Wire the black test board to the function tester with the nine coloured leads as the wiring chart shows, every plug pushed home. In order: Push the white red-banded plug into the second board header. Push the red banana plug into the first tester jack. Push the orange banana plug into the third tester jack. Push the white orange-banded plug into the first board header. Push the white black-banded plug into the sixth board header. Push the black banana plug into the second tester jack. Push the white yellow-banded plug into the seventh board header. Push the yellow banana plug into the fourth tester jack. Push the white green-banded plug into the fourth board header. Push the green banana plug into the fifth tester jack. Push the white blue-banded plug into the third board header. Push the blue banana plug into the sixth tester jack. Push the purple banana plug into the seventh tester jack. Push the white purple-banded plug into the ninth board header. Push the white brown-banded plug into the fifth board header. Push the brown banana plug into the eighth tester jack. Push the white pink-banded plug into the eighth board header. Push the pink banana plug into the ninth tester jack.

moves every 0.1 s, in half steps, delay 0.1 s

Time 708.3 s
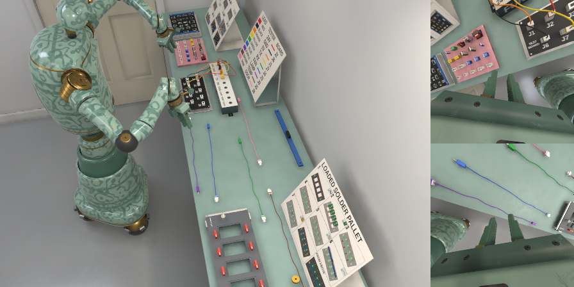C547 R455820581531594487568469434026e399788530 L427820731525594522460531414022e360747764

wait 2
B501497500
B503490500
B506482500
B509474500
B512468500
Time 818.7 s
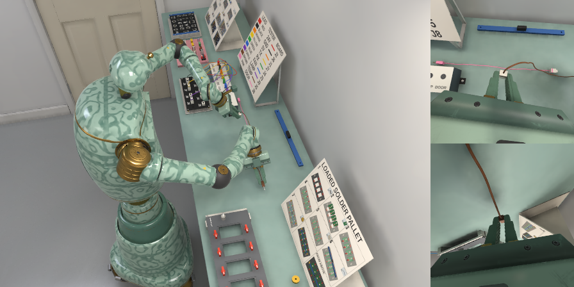C547 R534847520525582448597477510011e490792485 L512827602558580513507511401015e443767656

R479466503538536480500e510480440 L496486468494494492500
R480468504538536480500 L497486470495492493500
R480466504541538480500 L498488469495492493500
R480466504541538480500 L498488469494494492500
R482466503538536480500 L497486470495494490500
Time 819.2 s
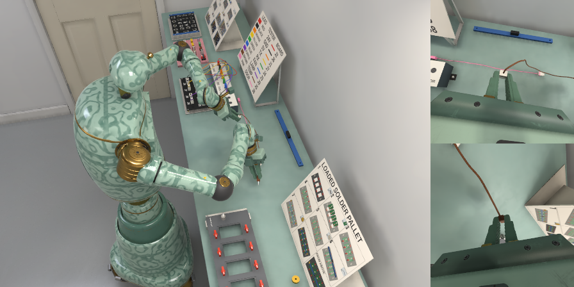C547 R529839521527592471588464468011e492788469 L512824593563577513514505401015e448768653

R482464503538536480500 L495486472495494490500
R482464503538536480500 L497488473495494493500e519496485
R485464502538534480500 L498490477497496495500
R485466502537534479500 L499494486
R485464502536534481500
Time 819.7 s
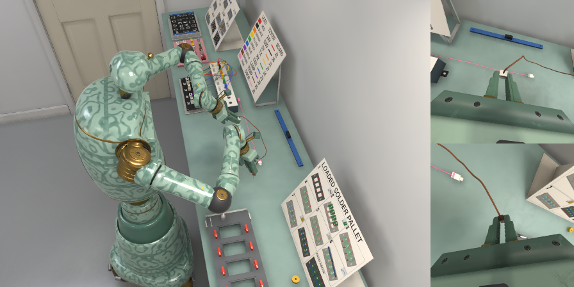C547 R525830522538592493565468431011e491787456 L511821587567573513519500402015e452768649

R485468502531530482500
R489476501525522487500
R493484499516514490500
R497490500510508495500
hold
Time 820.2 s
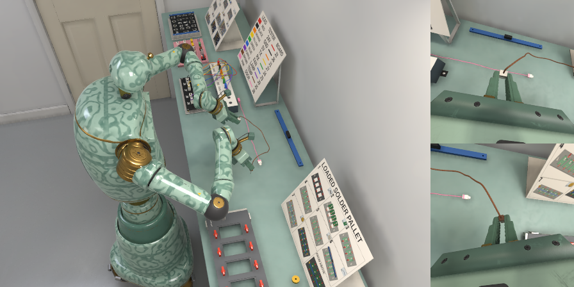C547 R522823522549587504545479413011e488787449 L511821587567573513519500402015e452768648

hold
R497498500500500500500
hold
hold
R500500500
B499504500
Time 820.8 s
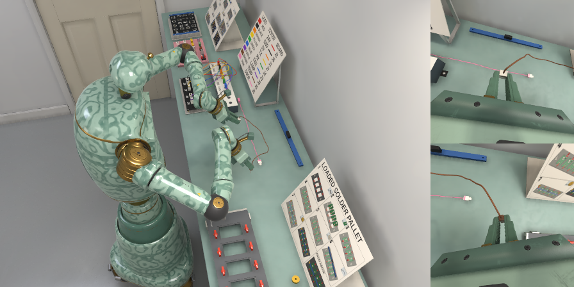C547 R522823522549587504544480413011e488787448 L511821587567573513519500402015e452768648

B497510500
B495516499
B493522499
B491529499
B489534500
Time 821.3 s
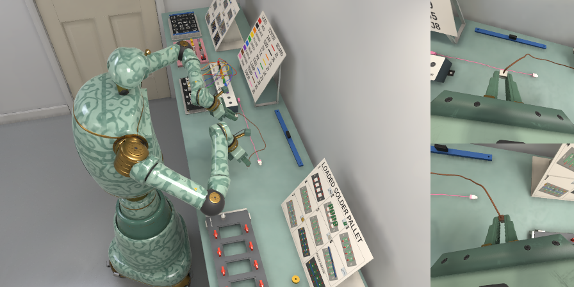C547 R518823529549587504544480412011e485788454 L508821593567573513519500402015e449768654

R499498502 B487539499
B486544499
B485548499
B484550499
B483552499
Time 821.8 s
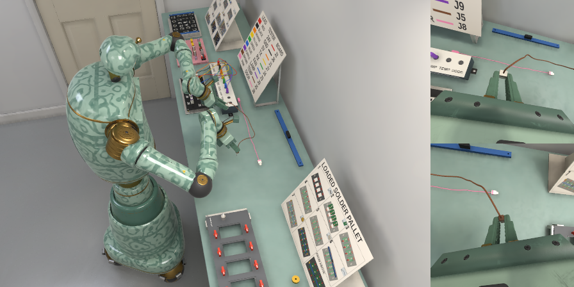C547 R507823549549587504544480412011e474787473 L497821614567573513518500402015e439768673

B483553499
B483553499
B483552499
B484550498
B485548498
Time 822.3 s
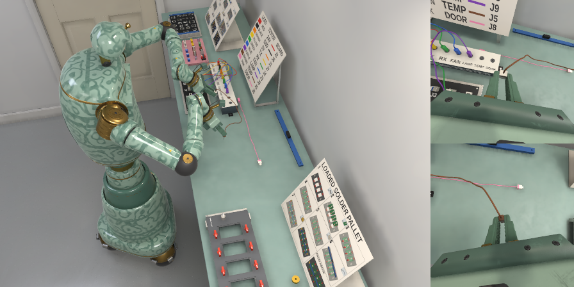C547 R493823574549587504543480412011e460787498 L483822638567573512518500402015e426768698

B486544499
B487539500
B489534499
B491528499
B493522500
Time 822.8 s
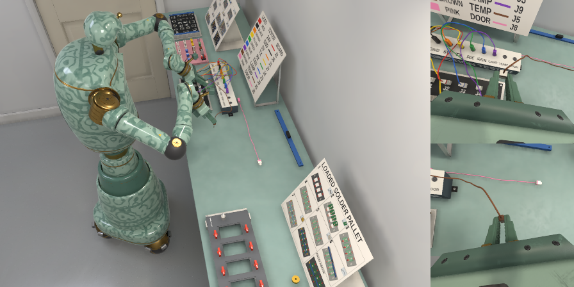C547 R483823592549587504543479412011e448787517 L473821657567573512517500402015e415768718

B495516500
B497509500
hold
hold
hold
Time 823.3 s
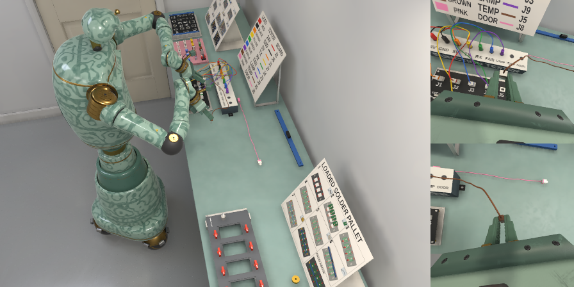C547 R480823597549587504543480412011e445787524 L470821662567573512517500402015e412768725

hold
hold
hold
hold
R504498514501502498500 L499498513
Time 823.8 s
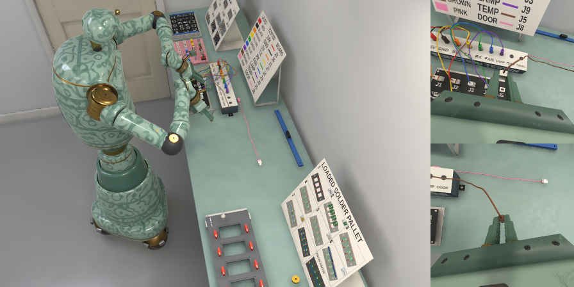C547 R480823597549587504543480412011e445787524 L470821662567573512517500402015e412768725

R508498531504504498500 L499498531
R515500556507506495500 L500498561
R524500576509508492500 L500498585
R529498594512510489500 L500496603
R531498601515510489500 L502496610500498500500
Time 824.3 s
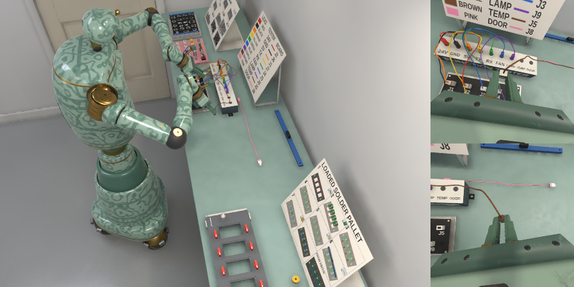C547 R484823610552585506537483409011e447789533 L470821676567573512517500402015e403768732

R530498603515510489500 L500496612e418482548
R531498604515510489500 L500496609
R531498604515510489500 L500496601
R532498603516510488500 L500498588
R532496603516510488500 L500498561
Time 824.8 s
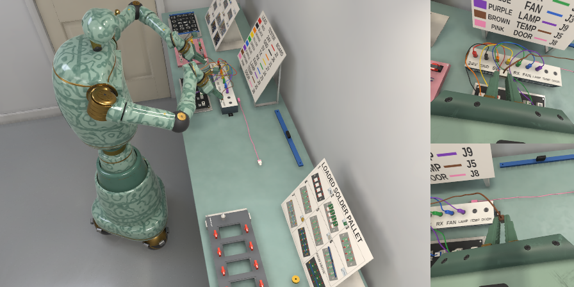C547 R492823637560579510527492404011e449791558 L471821704567573512518500402015e382764744

R531500601515510489500 L500498537
R526522589511508491500 L500498516502498501500
R522544572509506492500
R514554544
R506552521e486506525
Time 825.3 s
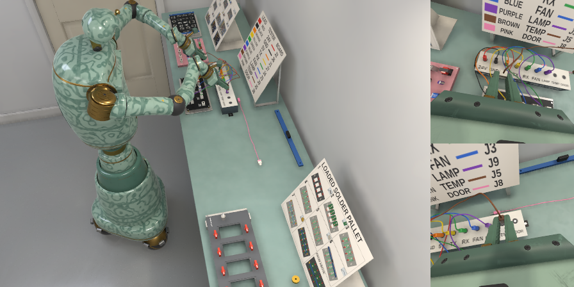C547 R500829660566574512518499402011e443789582 L471820711567573513519500402015e377764746

R502542507
R500532500
R497518500
hold
hold
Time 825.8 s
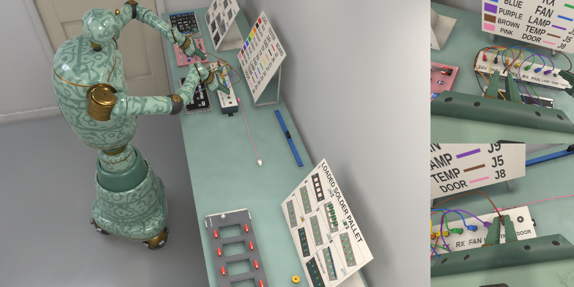C547 R500838662567573513519500402011e441790586 L471820711567573513519500402015e377764746

hold
R498500499501500498500
R498504499503500497500
R498508499
R498510499
R498510499
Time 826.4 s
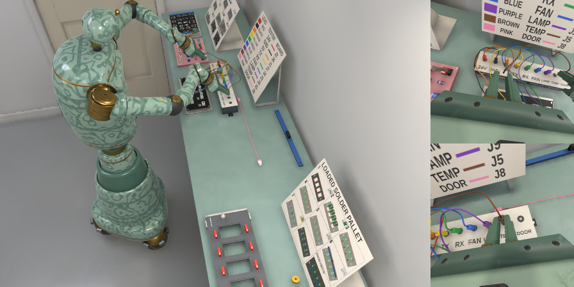C547 R500839662568572514519501402011e441791585 L471820711567573513519500402015e377764746

R500510500
R500512500
R500514500
R497514500
R497516500
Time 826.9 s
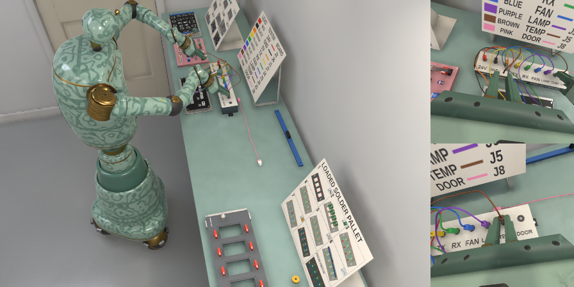C547 R500841661568572514519501402011e440792586 L471820711567573513519500402015e377764746

R497514500
R497516500
R497520500
R499524502
R499518502
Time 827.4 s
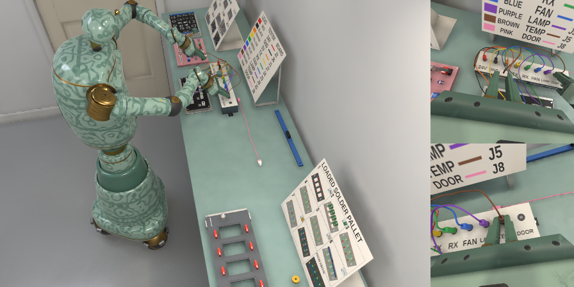C547 R500843661569571514519501402011e439793586 L471820711567573513519500402015e377764746

hold
hold
R498508499
R500500500499500504515
R499498502
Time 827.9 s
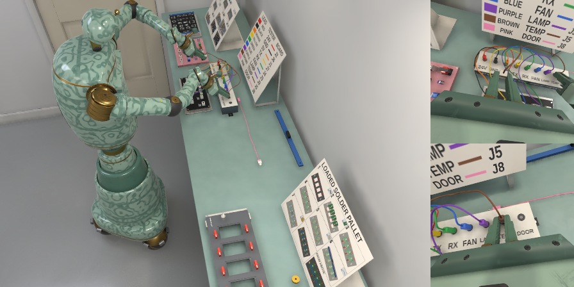C547 R500843661569571513519501402013e439793586 L471820711567573513519500402015e377764746

hold
hold
R497496497
R490484496
R480466496e511496481
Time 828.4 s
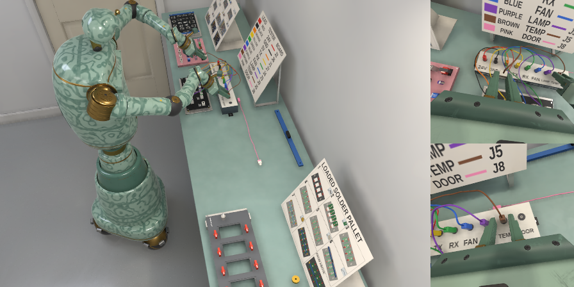C547 R500843662568572513518500402026e439793586 L471820711567573513519500402015e377764746

R473442495e517490478
R474424490500500500500e518486476
R477414475497498503500e522484466
R480418450493494505500e525486453
R485446420486490509500e528494429
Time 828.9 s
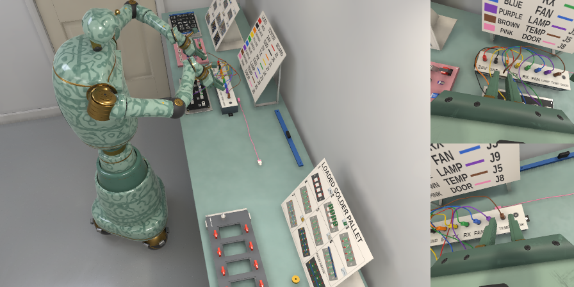C547 R493826658567573514520500402026e443791580 L471820711567573513519500402015e377764746

R492478397482488511500e524502412 L498500496
R495496384480486514500e519504402 L499500483
R494498383480484514500e513500400 L496500465
R493498380480484514500e508494400 L494502437
R493500380480486514500 L493504411
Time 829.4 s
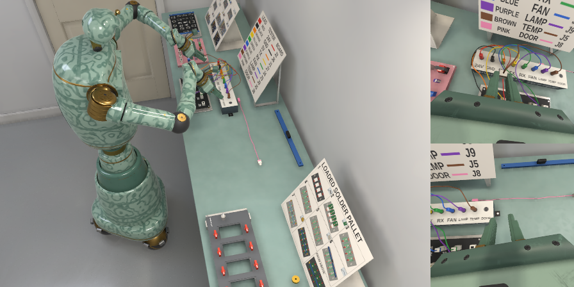C547 R491821631558581510533488407026e449791557 L471821706567573513519500402015e379764745

R495500381480486517500 L492504394498500499500e568510471
R493500380480484517500 L491506386e580510461
R493498380480484514500 L492504384e586512450
R492498381480486514500 L491506386500502500500e585516442
R493498380478486516500 L491516389e585522433
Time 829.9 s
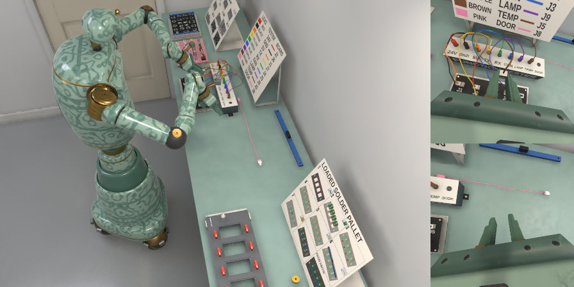C547 R490821600546588503548478415026e447787532 L469822678567573513519500402015e397767737

R493498380478484516500 L490530396e576530428
R494498383481484515500 L493560422e552546437
R494496383481486515500 L497582449e528556453
R493498390481486513500 L497586473e511554470
R494498404484488512500 L498570487e500542482
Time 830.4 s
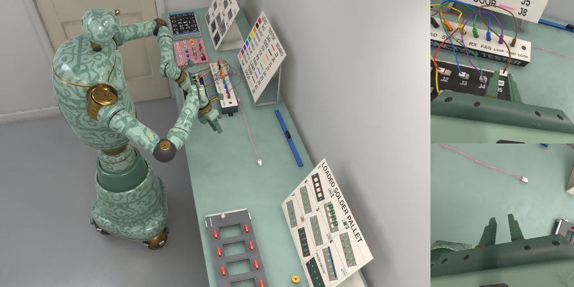C547 R488820570535593493562471427026e440782510 L467836657567573513519500402015e413777720

R495498429489492509500 L497552497e497528492
R497498458492496506500 L497536500
R497500482 L499520502
R500498494
hold
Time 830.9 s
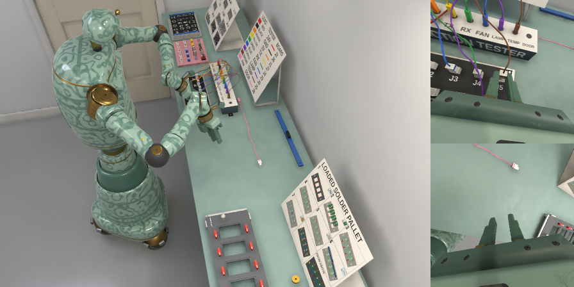C547 R488820557531594488568470433026e434779502 L467846656567573513518500402015e413784717

hold
L498500499500500497500
L498504499501500493500
L497508497502500489500
L497508497502500489500
L497508497
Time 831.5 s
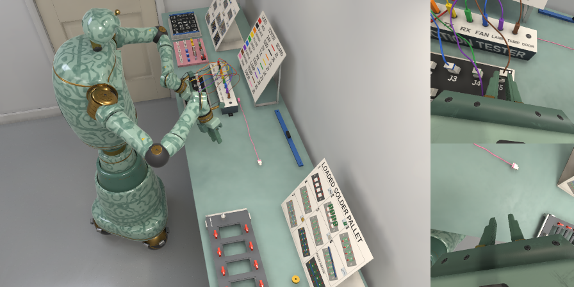C547 R488820557531594488568470433026e434779502 L467847656570570513518500402015e413786717

L498510499
L500510500
L500512500
L500512500
L500516500
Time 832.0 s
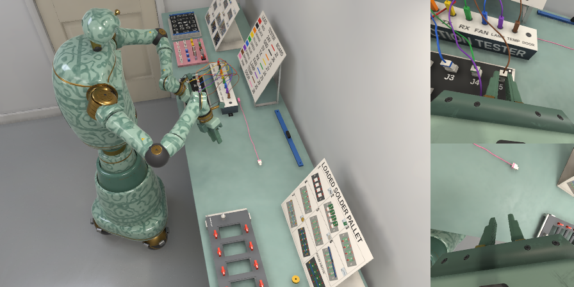C547 R488820557531594488568469433026e434779502 L466849656572568513518500402015e412788716

L500520500
L500522500
L502522501
hold
hold
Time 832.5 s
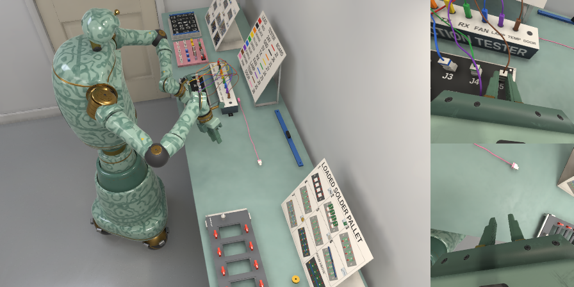C547 R488820557531594488568469433026e434779502 L466851656573567513518500402015e412789716

hold
L500506500e504492498
L500498500499500504510e504488501
L500496500500500503507
L500492500
L489482498
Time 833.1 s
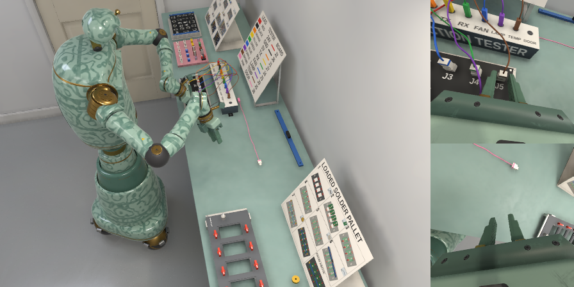C547 R488820557530594488568470433026e434779502 L467851656572568513519500402023e412788716

L477466496
L474444496e499482513
L476424497e504472514
L480406498500500500500e505460515
L483398507502502504500e504448520
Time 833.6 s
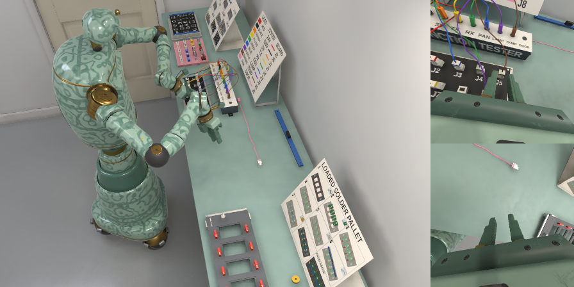C547 R488820557531594488568470433026e434779502 L462840655572568513518500402022e412785718

L489412533508508512500
L493436563516516524500
L498464591521522534500
L500486606522526538500
L502498613524528540500
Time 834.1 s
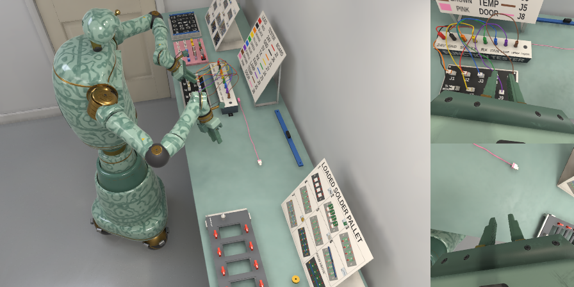C547 R488820557531594488568470433026e434779502 L459821667562577513506511401022e406769730

L500498612524528540500
L500498612525528541500
L500498606524526540500
L499498592521522534500
L499498574517518526500
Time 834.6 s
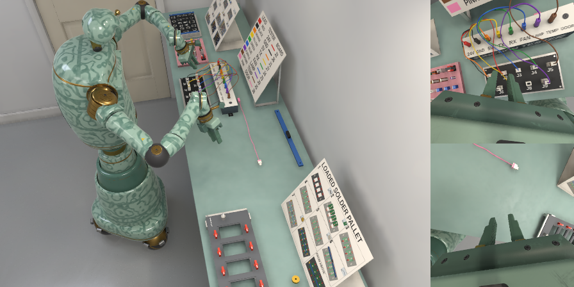C547 R488820557531594488568470433026e434779502 L460821695536592517475527407022e392761740

L499498550511512518500
L501498530506508511500
L499498513
hold
L499498502503500500500
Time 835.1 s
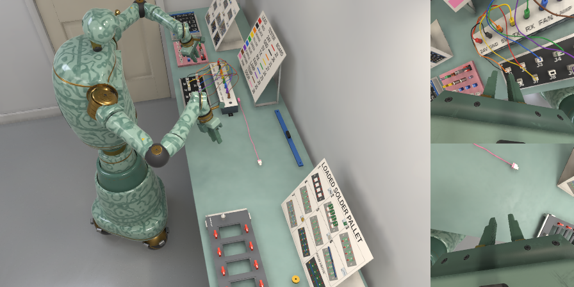C547 R488820557531594488568469433026e434779502 L460820707525594522460530413022e390760741

hold
hold
hold
L498500499 B502498500
B506495500
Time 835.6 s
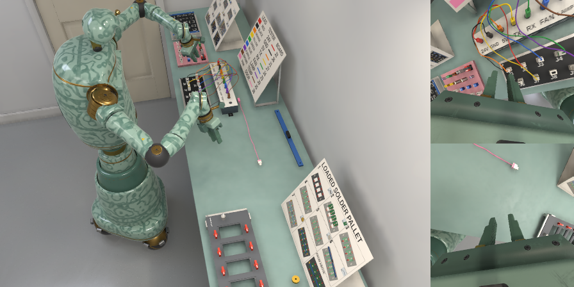C547 R488820557531594488568469433026e434779502 L460820707525594523460531414022e390760741

B510491500
B515487500
B519484500
B521481500
B524479500
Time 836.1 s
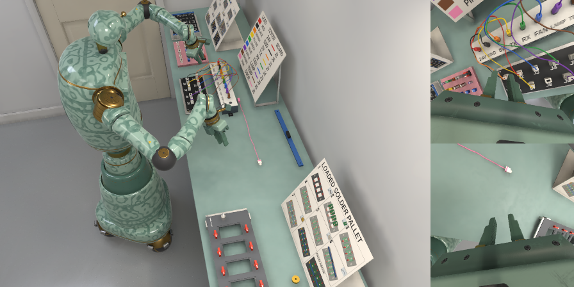C547 R496820552531594488568469433026e441779498 L468820702525594523460531414022e397760737

B525477500
B526476500
B527476500
B527477500
B525479500
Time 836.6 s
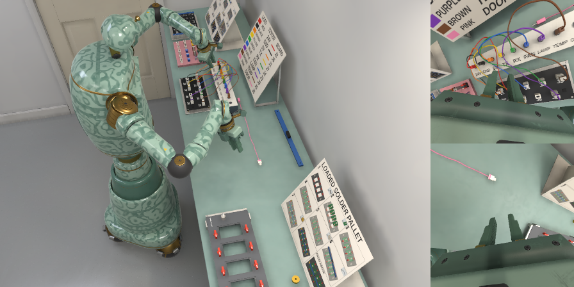C547 R511820543531594488568470433026e456779488 L483820693525594523460531414022e412760728

B522480500
B519483499
B516486500
B512489500
B508493500
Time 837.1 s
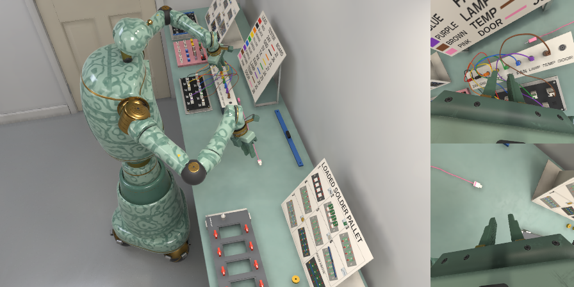C547 R523820536530594488568470433026e469779481 L495820686525594523460531414022e425760720

hold
hold
hold
R499504504496498502500
R502510510493494505500
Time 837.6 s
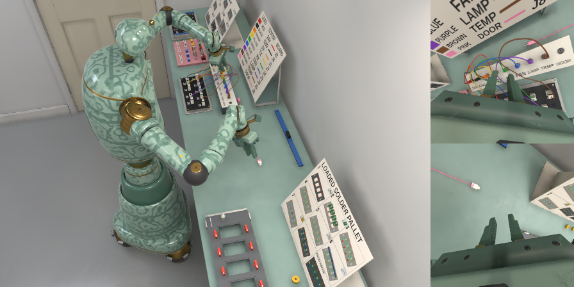C547 R524820535531594488568469433026e471779479 L497820685525594523460531414022e427760719

R504518520486488509500
R506524527481482513500
R508534536474478517500
R510540543469474521500
R512544547466470524500
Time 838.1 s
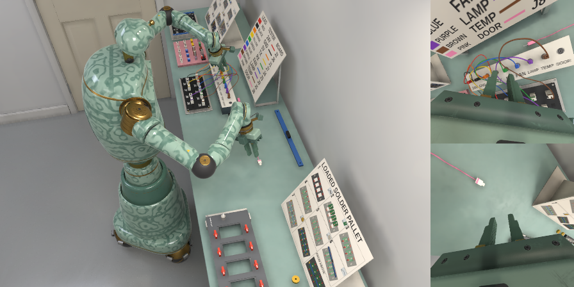C547 R526827541522594476580468449026e477781489 L497820685525594523460531414022e427760719

R513542549466470524500
R513542549467470522500
R512542550467470522500
R512542547465470522500e517510605
R514542547465470522500e509512611
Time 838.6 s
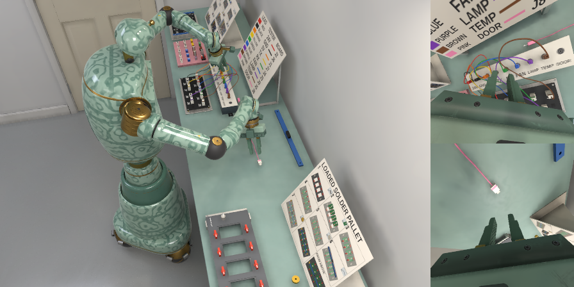C547 R530838554512587452596477483026e487784514 L497820685525594523460531414022e427760719

R514544544466470521500e496522611
R511546539467470522500
R508544528473474519500
R506538521477478514500
R504528511484484510500
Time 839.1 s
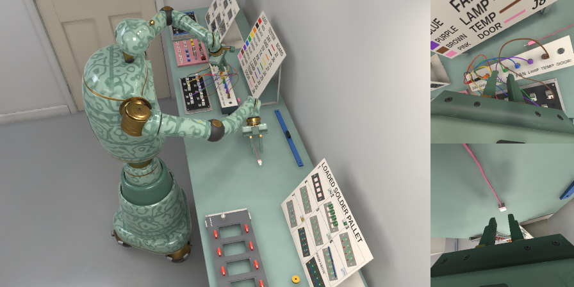C547 R533850564511572432599495511026e485790543 L497820685525594523460531414022e427760719

R502518507489488506500
hold
hold
R500500500
hold
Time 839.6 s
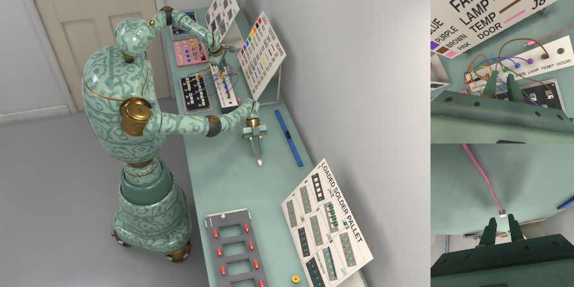C547 R533853565513568428598500518026e482792552 L497820685525594523460531414022e427760719

hold
R502504489
R505510476
R505514470
R504516474500498500500
R503516481
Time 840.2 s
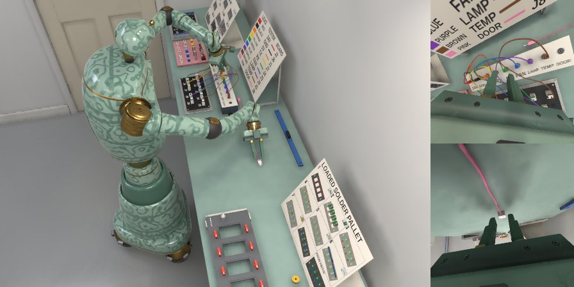C547 R534855561514568428598500518026e482793549 L497820685525594523460531414022e427760719

R503516487
R501510493
hold
hold
hold
